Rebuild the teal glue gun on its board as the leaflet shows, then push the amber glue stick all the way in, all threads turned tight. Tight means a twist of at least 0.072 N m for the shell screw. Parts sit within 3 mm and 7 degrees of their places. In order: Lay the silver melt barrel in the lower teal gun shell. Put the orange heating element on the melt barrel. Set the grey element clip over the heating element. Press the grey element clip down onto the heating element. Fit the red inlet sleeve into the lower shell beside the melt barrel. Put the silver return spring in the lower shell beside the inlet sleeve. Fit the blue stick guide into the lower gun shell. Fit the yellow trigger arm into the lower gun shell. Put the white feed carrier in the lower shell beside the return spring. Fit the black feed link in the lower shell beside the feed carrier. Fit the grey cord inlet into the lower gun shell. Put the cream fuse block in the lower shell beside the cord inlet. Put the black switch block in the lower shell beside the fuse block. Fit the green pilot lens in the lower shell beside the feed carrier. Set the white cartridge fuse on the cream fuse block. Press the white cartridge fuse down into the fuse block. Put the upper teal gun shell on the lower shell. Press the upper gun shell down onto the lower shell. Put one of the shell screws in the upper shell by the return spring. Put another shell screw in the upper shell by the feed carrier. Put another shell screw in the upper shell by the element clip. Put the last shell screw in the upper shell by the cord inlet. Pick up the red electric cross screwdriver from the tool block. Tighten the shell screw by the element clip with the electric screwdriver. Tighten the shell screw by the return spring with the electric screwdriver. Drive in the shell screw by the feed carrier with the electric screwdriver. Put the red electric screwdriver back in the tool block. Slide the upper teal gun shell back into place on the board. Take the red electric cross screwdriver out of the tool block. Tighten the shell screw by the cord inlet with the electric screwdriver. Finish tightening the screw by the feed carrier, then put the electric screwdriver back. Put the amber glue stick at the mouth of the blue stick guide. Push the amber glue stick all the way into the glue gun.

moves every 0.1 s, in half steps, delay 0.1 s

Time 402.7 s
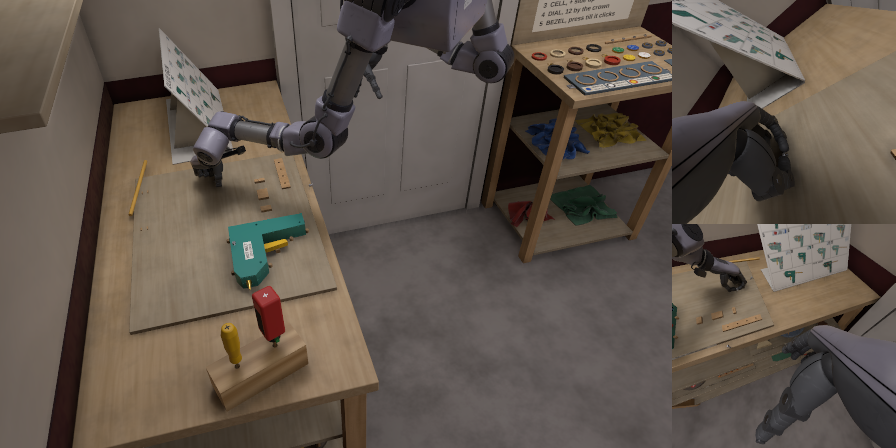C543 R513702597511582444417538541096t515488623i526605624m505606625r484606622l460602603e603675593 L404747560500600500547500412000t515466608i522445610m505456568r488459560l473462555e488678514

Lm500500504r500501504l500501503
Lt500502501m500500504r500501504l500501503
Lm500500503r500501503l500500503
Lm500500502r500500502
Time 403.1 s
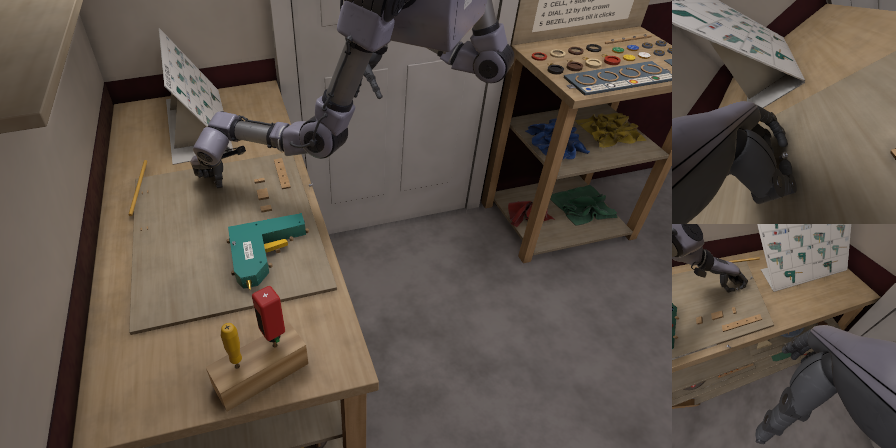C543 R513702597511582444417538541096t515488623i526605624m505606625r484606622l460602603e603675594 L404747560500600500547500412009t515471609i522437610m505456573r489460565l473462558e488678514

L500498500l500500501
L500490500
L500480500
L500468500
L500462500
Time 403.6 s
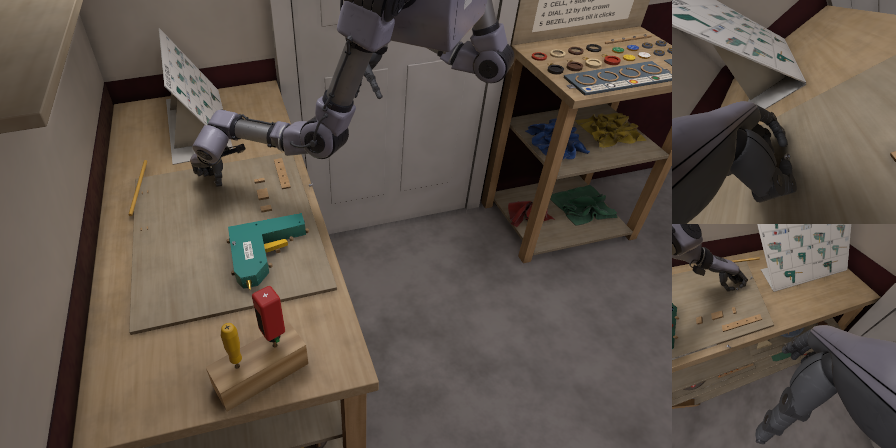C543 R513702597511582444417538541096t515488623i526605624m505606625r484606622l460602603e603675594 L404745560499600500547500412009t515470609i522437610m505456574r489460566l473462559e488678514

L500474500
hold
hold
hold
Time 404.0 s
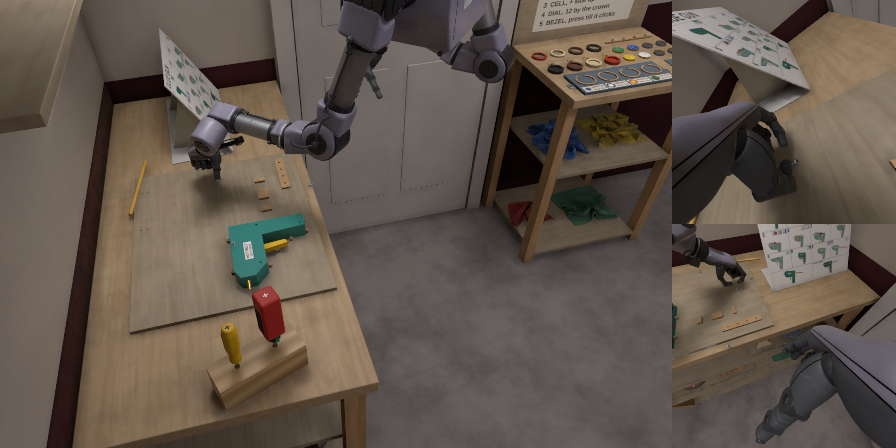C543 R513702597511582444417538541096t515488623i526605624m505606625r484606622l460602603e603675594 L404739560499600500547500412009t515470609i522437610m505456574r489460566l473462559e489678513

L496488485499480484500
L494478471494460469500
L489478462492450464500
L491486463492446464500
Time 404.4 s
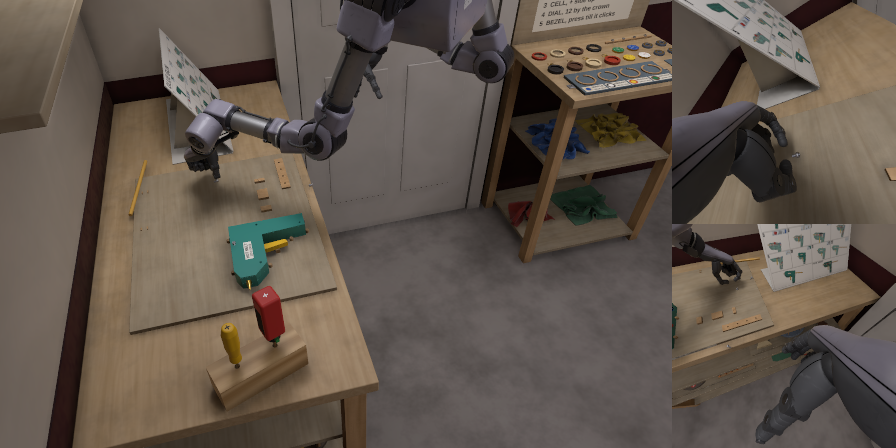C543 R513702597510582444417538541096t515488623i526605624m505606625r484606622l460602603e603675594 L404736556514599499562490422009t515470609i522437610m505456574r489460566l473462559e487677512

L491494461493444466500
L494496460492442470500
L494496460489442471500
L494496460488440473500
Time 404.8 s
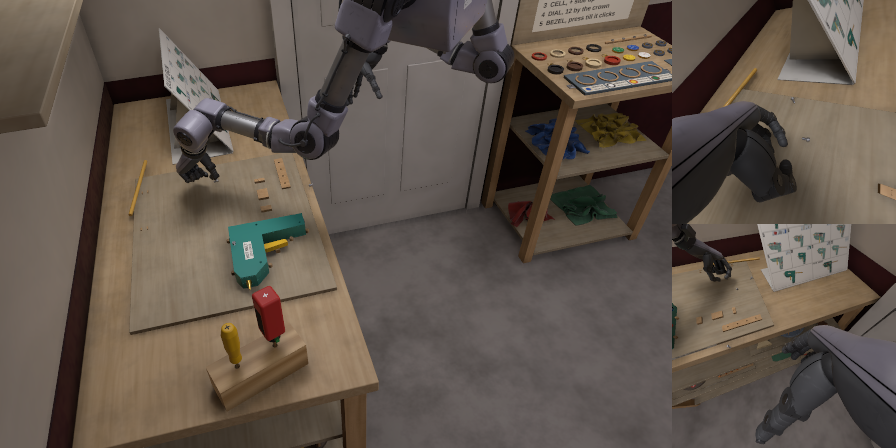C543 R513702597510582444417538541096t515488623i526605624m505606625r484606622l460602603e603675594 L403735547537593505584468455009t515470609i522437610m505456574r489460566l473462559e483676510

L494498460487438476500
L496500461488440479500
L496498461486438483500
L496498461485438484500
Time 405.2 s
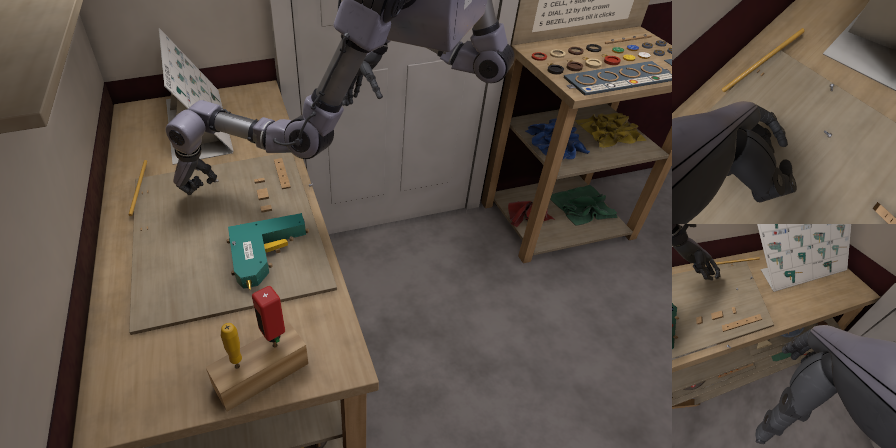C543 R513702597511582444417538541096t515488623i526605624m505606625r484606622l460602603e603675594 L403734539548586517587451498009t515470609i522437610m505456574r489460566l473462559e480674509

L500500461483438488500
L500500461483438490500
L499502462482438492500
L499500464482438496500
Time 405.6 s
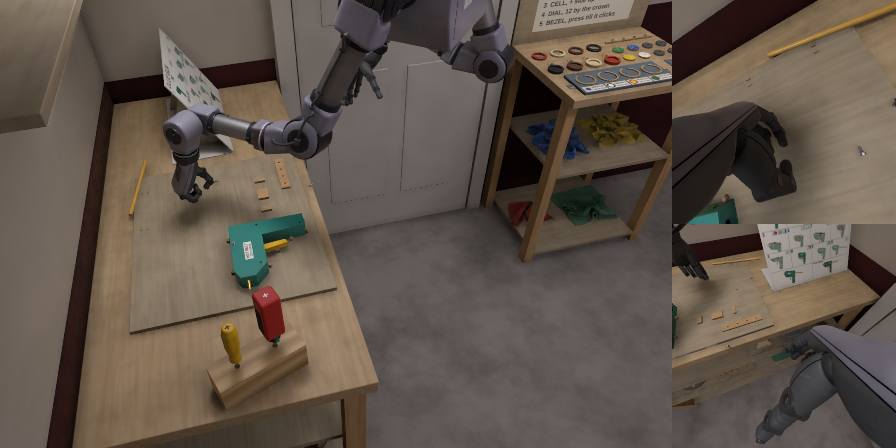C543 R513702597511582444417538541096t515488623i526605624m505606625r484606622l460602603e603675594 L402734531545584529572446544009t515470609i522437610m505456574r489460566l473462559e479674508

L501500463481438498500
L502502461480436500500
L500502465479438503500
L502502466478440505500
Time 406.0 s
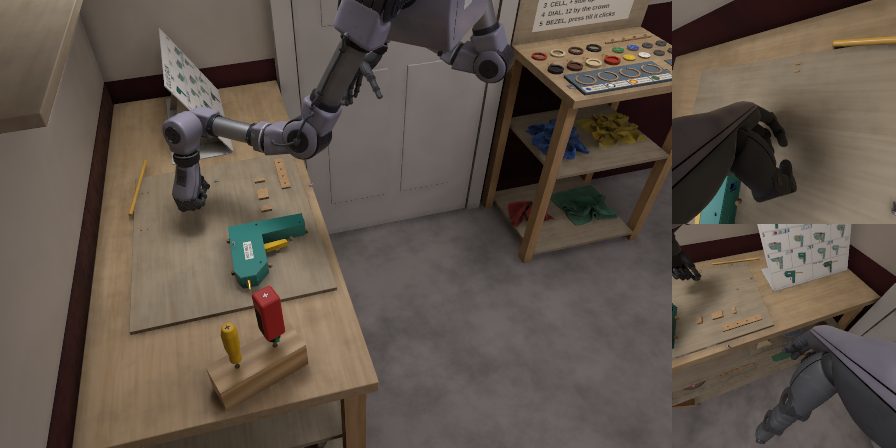C543 R513702597511582444417538541096t515488623i526605624m505606625r484606622l460602603e603675594 L402734523530589535543455578009t515470609i522437610m505456574r489460566l473462559e479674508

L502502466477440507500
L502502466476440509500
L503504469475440513500
L502506470474440514500
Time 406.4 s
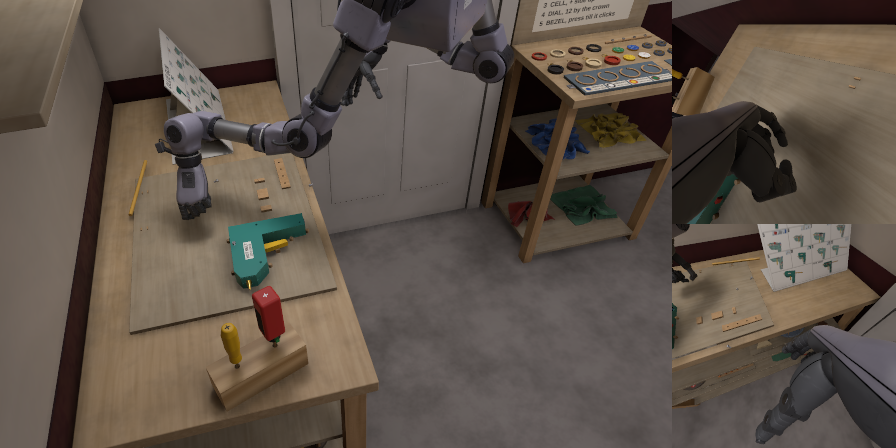C543 R513702597511582444417538541096t515488623i526605624m505606625r484606622l460602603e603675593 L401735515510595528505471596009t515470609i522437610m505456574r489460566l473462559e478674509

L502508470472442518500
L501508470473444521500
L502518470473446521500
L501522474473452521500
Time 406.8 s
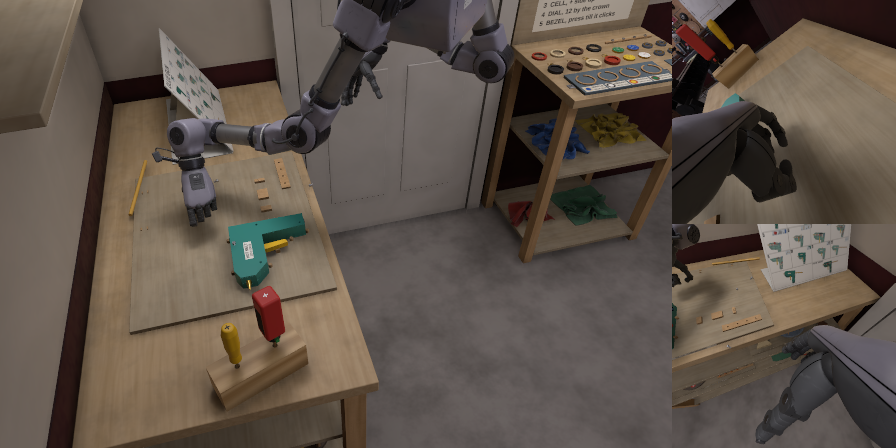C543 R513702597511582444417538541096t515488623i526605624m505606625r484606622l460602603e603675593 L401737508489599508466489593009t515470609i522437610m505456574r489460566l473462559e478673513

L499514487483472514500
L501506494
hold
hold
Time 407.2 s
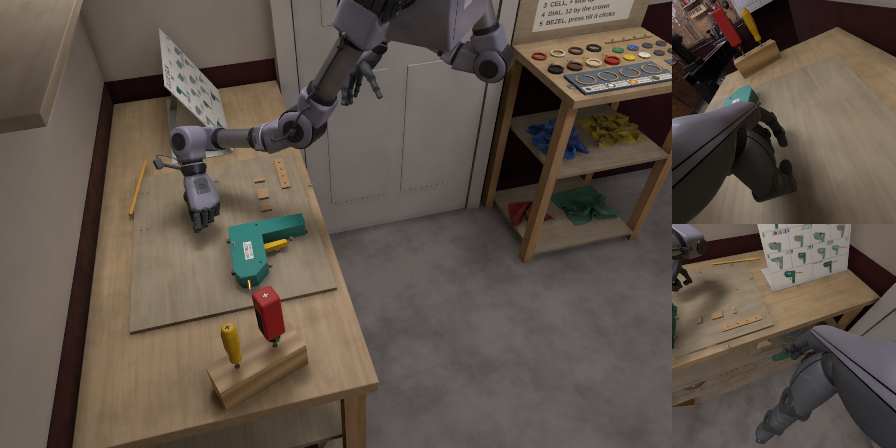C543 R513702597511582444417538541096t515488623i526605624m505606625r484606622l460602603e603675593 L401739505480598495451495587009t515470609i522437610m505456574r489460566l473462559e476672516

B500499499
B502492495
B505478488
B509463479
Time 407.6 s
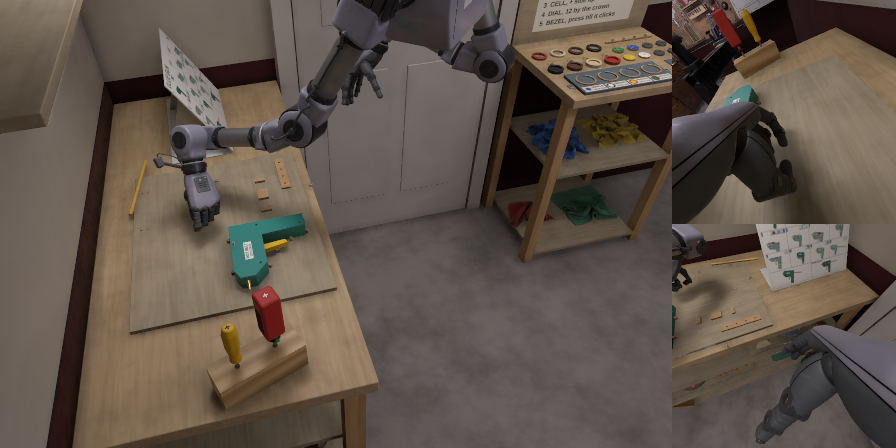C543 R514702599510582444418538542096t515488623i526605624m505606625r484606622l460602603e604675594 L401739508480598495452495587009t515470609i522437610m505456574r489460566l473462559e476672518

B511452473
B511447470
B511448471
B510454474
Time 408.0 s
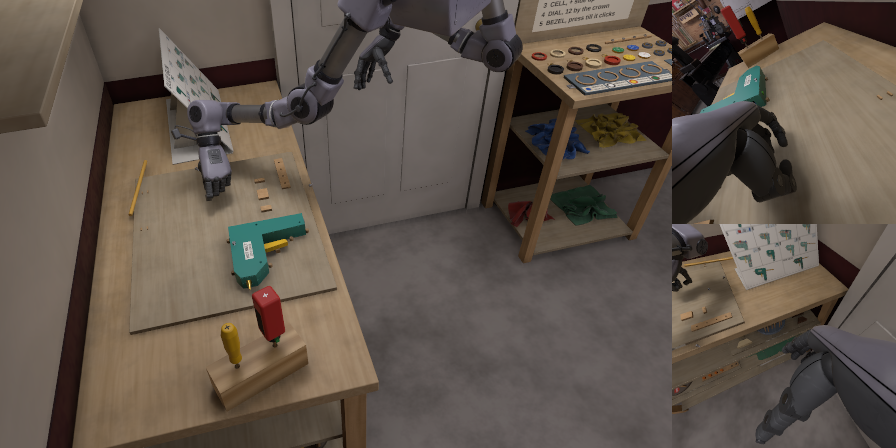C543 R524702623505582443421538548096t515488623i526605624m505606625r484606622l460602603e612675609 L404739541480598497459495591009t515470609i522437610m505456574r489460566l473462559e479672542

B508466481
B504481489
hold
hold
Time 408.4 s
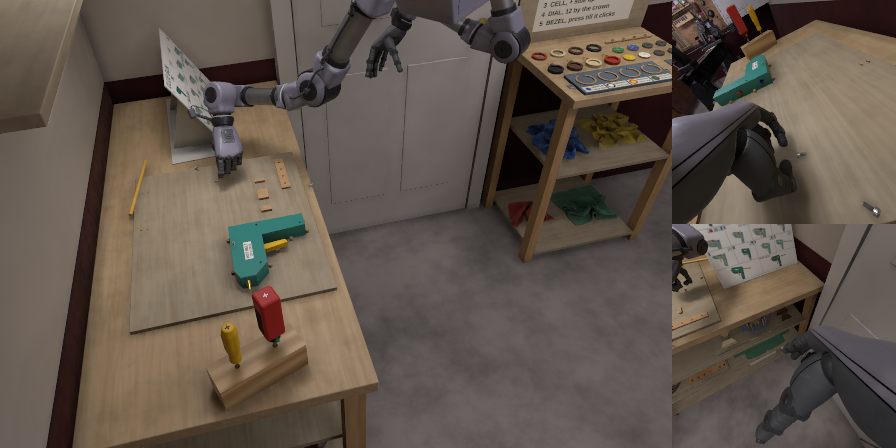C543 R532702638503582443424538552096t515488623i526605624m505606625r484606622l460602603e621675620 L408739562480598498464495593009t515470609i522437610m505456574r489460566l473462559e484672562

hold
hold
hold
hold
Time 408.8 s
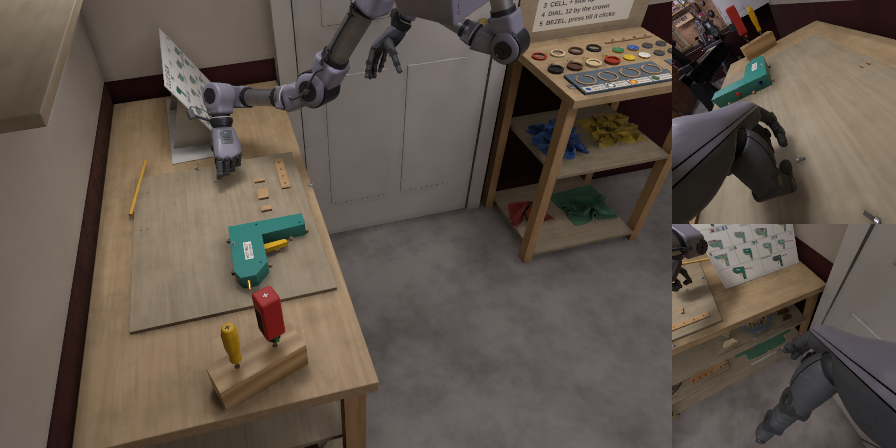C543 R531702636503582443424538552096t515488623i526605624m505606625r484606622l460602603e620675620 L408739560480598498463495593009t515470609i522437610m505456574r489460566l473462559e483672561

hold
L490508497500506500500
L483516495500510500500
L487528496
L496536499
